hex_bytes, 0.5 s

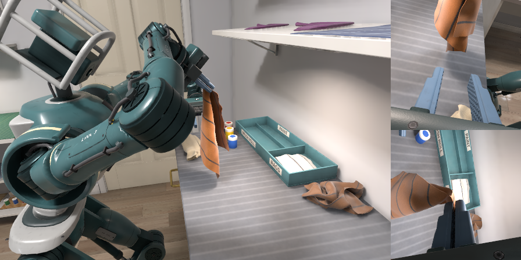R 26 167 710, 59 68 44, 68 -71 18, 2. L -3 348 889, 11 49 -86, -99 0 -13, 33. Base. Camera 498, -3 39 92, 100 7 0

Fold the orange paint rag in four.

79982A82288C9E1630FFF86885C8987CD8E6824BA9800800800
